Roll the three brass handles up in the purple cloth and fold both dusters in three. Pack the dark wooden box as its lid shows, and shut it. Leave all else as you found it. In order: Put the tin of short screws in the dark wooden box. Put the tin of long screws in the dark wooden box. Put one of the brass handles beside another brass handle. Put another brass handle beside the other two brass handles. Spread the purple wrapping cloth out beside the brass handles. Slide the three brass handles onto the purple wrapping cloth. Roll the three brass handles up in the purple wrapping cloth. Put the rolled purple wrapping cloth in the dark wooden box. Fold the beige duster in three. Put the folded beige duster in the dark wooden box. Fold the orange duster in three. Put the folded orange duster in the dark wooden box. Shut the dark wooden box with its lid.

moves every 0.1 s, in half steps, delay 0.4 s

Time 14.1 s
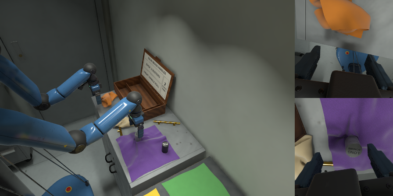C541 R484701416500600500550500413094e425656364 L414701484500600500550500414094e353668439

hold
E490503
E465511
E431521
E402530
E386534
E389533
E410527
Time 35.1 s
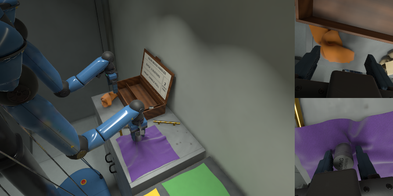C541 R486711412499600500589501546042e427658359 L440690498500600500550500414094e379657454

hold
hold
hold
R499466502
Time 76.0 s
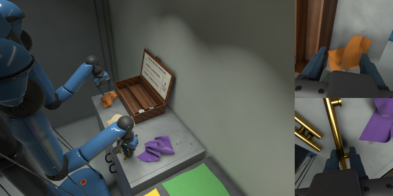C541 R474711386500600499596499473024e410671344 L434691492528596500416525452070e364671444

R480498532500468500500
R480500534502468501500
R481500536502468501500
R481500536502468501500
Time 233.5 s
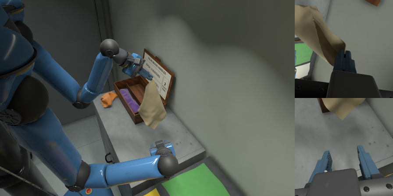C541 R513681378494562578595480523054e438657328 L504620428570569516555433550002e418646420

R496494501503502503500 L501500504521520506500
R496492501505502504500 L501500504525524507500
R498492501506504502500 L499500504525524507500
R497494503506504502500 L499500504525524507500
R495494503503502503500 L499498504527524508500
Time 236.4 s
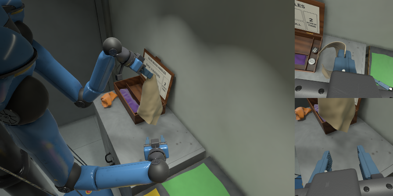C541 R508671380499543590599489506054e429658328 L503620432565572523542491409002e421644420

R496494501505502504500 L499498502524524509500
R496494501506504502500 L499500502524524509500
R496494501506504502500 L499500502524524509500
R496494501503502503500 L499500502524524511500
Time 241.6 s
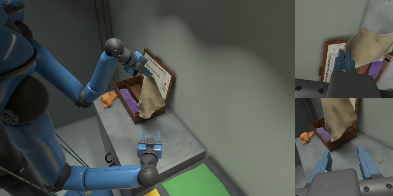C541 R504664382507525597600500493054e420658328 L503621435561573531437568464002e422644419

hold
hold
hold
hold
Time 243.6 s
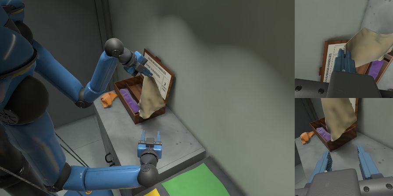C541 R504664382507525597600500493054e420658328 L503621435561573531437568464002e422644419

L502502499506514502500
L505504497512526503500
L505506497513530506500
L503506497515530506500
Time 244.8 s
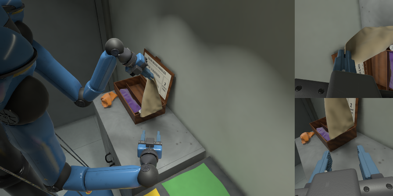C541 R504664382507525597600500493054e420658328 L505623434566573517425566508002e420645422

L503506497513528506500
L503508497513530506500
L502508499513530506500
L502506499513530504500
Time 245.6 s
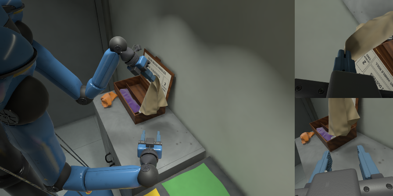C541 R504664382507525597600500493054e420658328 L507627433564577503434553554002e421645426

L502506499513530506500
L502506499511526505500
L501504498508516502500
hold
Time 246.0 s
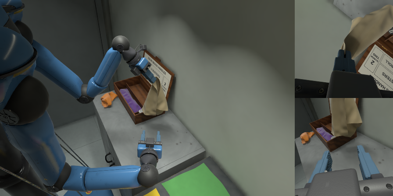C541 R504664382507525597600500493054e420658328 L508628432560580496447544572002e422644428

hold
hold
hold
hold
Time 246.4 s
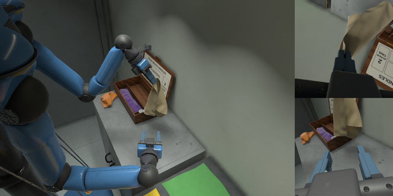C541 R504664382507525597600500493054e420658328 L508629432558581493456538581002e423643428

R500500500
hold
hold
hold
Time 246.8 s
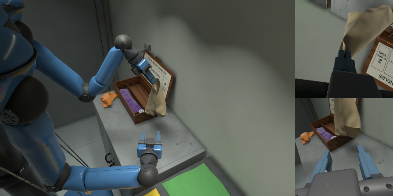C541 R504664382507525597600500493054e420658328 L508629432558581493456538581002e423643428

hold
hold
hold
hold
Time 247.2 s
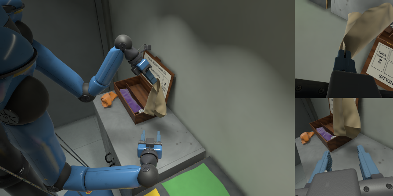C541 R504664382507525597600500493054e420658328 L508629432558581493455538581002e423643428

hold
hold
hold
hold
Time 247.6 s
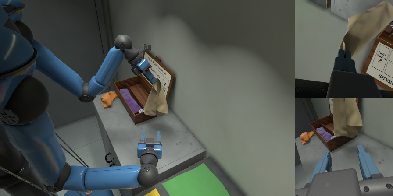C541 R504664382507525597600500493054e420658328 L508629432558581493455538581002e423643428

hold
hold
hold
hold
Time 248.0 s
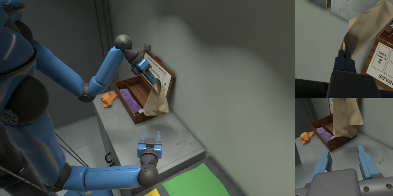C541 R504664382507525597600500493054e420658328 L508629432558581493455538581002e423643428

hold
hold
hold
hold
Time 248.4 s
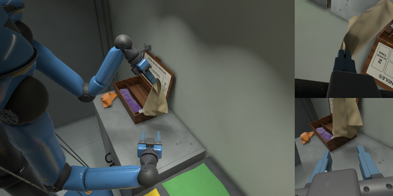C541 R504664382507525597600500493054e420658328 L508629432558581493455538581002e423643428

hold
hold
hold
hold
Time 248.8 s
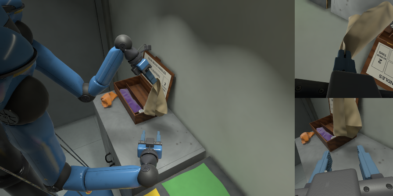C541 R504664382507525597600500493054e420658328 L508629432558581493455538581002e423643428

hold
hold
hold
hold
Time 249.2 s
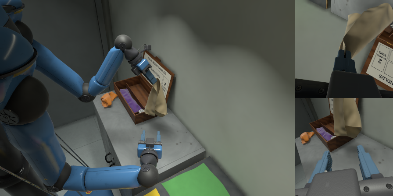C541 R504664382507525597600500493054e420658328 L508629432558581493455538581002e423643428

R512512516504488501497 L498498499
R524526532510474503494 L494498498
R529528538512470503500 L497500497
R527526537510470503497 L499500498
R525526536510470503500 L497500497
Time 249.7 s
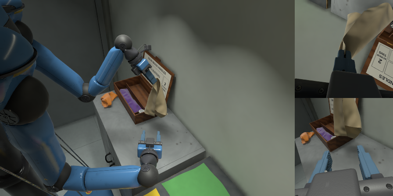C541 R504664382506524597600500494054e423658328 L508629432558581493456538581002e423643428

R521524535510470503496 L492498498
R517520534510472503500 L492498498
R515518536510472503500 L492498498
R515518536508476502500 L493498496
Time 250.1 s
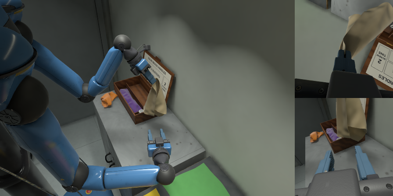C541 R511671392480515597598502520045e443656329 L507629431558581493455538581002e423643428

R515518536506482502500 L495498496
R513518535506484502500 L497500497
R513516535506484502496 L495498496
R509514532504486501500 L495498496
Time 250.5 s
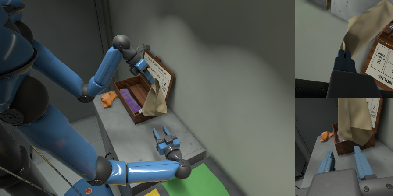C541 R514675399461507592592502539041e463651333 L506629431558581493455538581002e422644428

R504512528502488501500 L496498499
R501508523502490501500 L496498499
R500502513502494501500
hold
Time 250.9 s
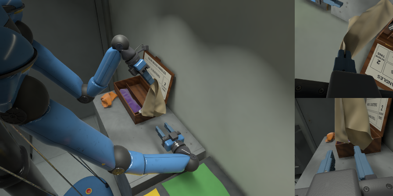C541 R517679406449502586586501551040e479641340 L505629430558581493455538581002e422644427

hold
hold
hold
hold
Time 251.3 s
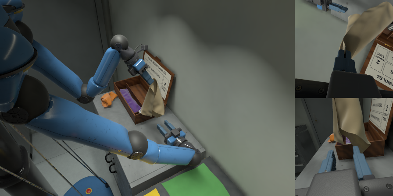C541 R518680410444499583583500556037e489632345 L504629430558581493455538581002e421644427

L500500500
hold
hold
hold
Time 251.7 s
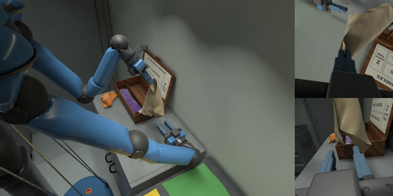C541 R518680410444500583583500556037e489632344 L504629430558581493455538581002e421644427

hold
hold
hold
hold
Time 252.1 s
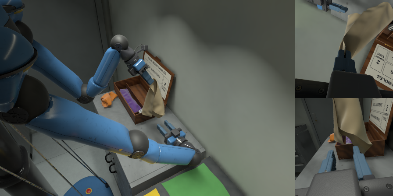C541 R518680410444500583583500556037e489632344 L504629430558581493455538581002e421644427

hold
hold
hold
hold
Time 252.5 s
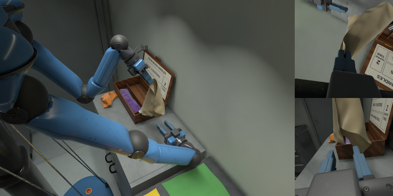C541 R518680410444500583583500556037e489632344 L504629430558581493455538581002e421644427

hold
hold
hold
hold
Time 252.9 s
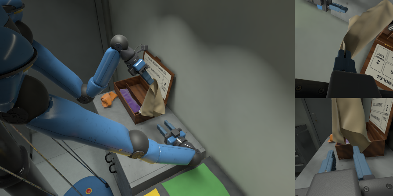C541 R518680410444500583583500556037e489632344 L504629430558581493455538581002e421644427

hold
hold
hold
hold
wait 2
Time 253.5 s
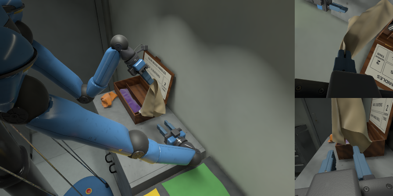C541 R518680410444500583583500556037e489632344 L504629430558581493455538581002e421644427

hold
hold
hold
hold
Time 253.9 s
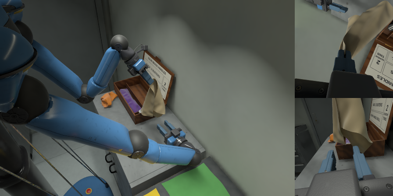C541 R518680410444500583583500556037e489632344 L504629430558581493455538581002e421644427

hold
hold
hold
hold
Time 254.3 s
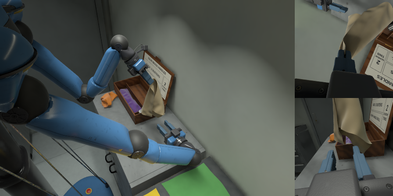C541 R518680410444500583583500556037e489632344 L504629430558581493455538581002e421644427

R490502512500498500505
R483504524
R479504527500498500500
R478504527500496500506
R479502527
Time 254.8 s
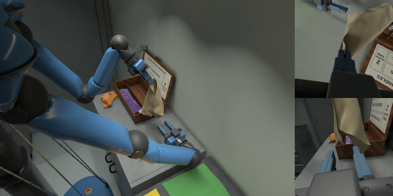C541 R518680411444500583583500556037e489632345 L504629430558581493455538581002e421644427

R482502526501498498500
R478502525500498500500
R480500525500498500500
R479500527
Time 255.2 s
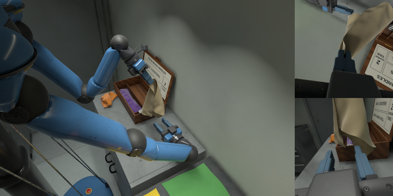C541 R513681418442500581581500558043e486633348 L504629430558581493455538581002e421644427

R481500528500498500500
R480500525
R482500526
R480500525
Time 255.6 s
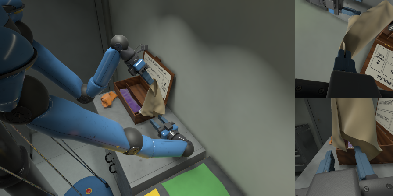C541 R509682423441500581581500559043e482636351 L504629430558581493455538581002e421644427

R483500524500498500500
R490500514
hold
hold
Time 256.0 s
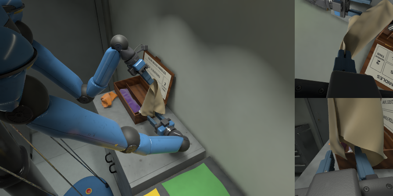C541 R504682429440500580580500560043e479637353 L504629430558581493455538581002e421644427

hold
hold
hold
hold
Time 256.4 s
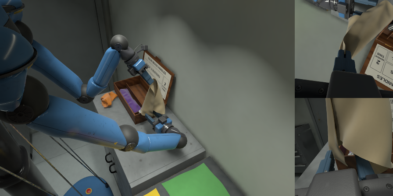C541 R503682431439500579579500561043e479637354 L504629430558581493455538581002e421644427

hold
hold
hold
hold
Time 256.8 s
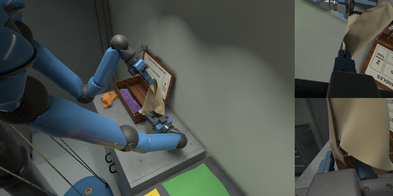C541 R503682431439500580580500561043e479637354 L504629430558581493455538581002e421644427

hold
R498498499500500500489
hold
R500500500
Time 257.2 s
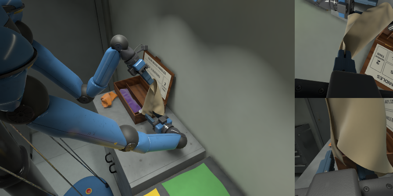C541 R503682431439500580580500561043e479637354 L504629430558581493455538581002e421644427

hold
hold
hold
R500500500500500500489
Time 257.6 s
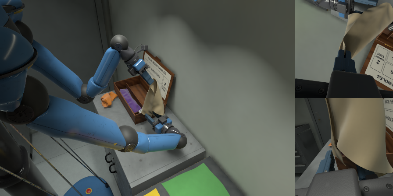C541 R503682431439500580580500561034e479637354 L504629430558581493455538581002e421644427

hold
hold
R498498499500500500490
hold
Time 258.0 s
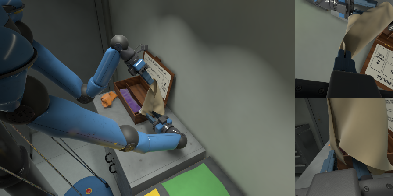C541 R503682431439500580580500561021e480637354 L504629430558581493455538581002e421644427

hold
R500500500500500500497
hold
R500500500500500500504
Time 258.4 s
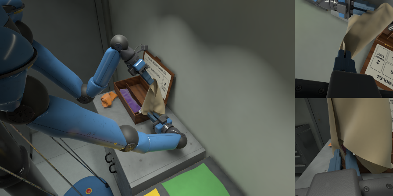C541 R503682431439500580580500561011e479637354 L504629430558581493455538581002e421644427

R500500500500500500495
hold
hold
R498498499500500500494
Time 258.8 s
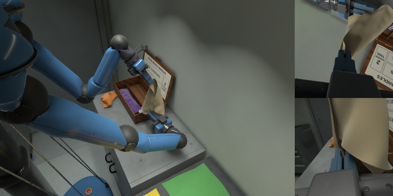C541 R503682431439500580580500561007e480637354 L504629430558581493455538581002e421644427

hold
hold
hold
hold
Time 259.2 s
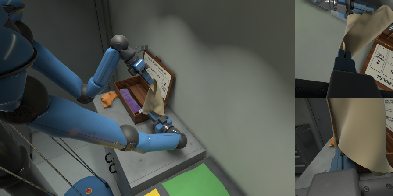C541 R503682431439500580580500561002e479637354 L504629430558581493455538581002e421644427

hold
R500500500
hold
hold
